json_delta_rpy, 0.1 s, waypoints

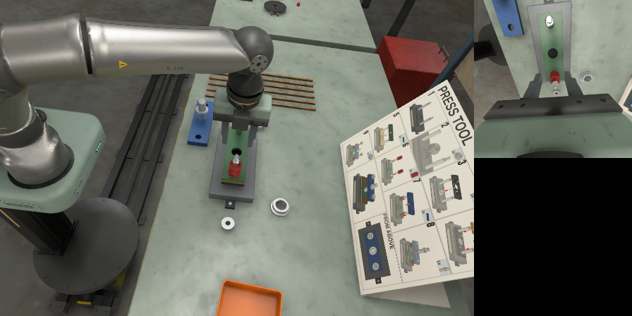R 568 -3 144, 0 1 -100, 100 0 0, 46. Base. Camera 558 -448 649, 2 61 -79, 99 9 9

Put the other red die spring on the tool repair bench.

{"arm": {"position": {"x": 2.2, "y": -17.0, "z": -7.4}, "rotation": {"roll": -0.4, "pitch": 0.3, "yaw": 0.1}}, "base": {"forward": 0.0, "left": -0.2, "turn_left": 0.0}}
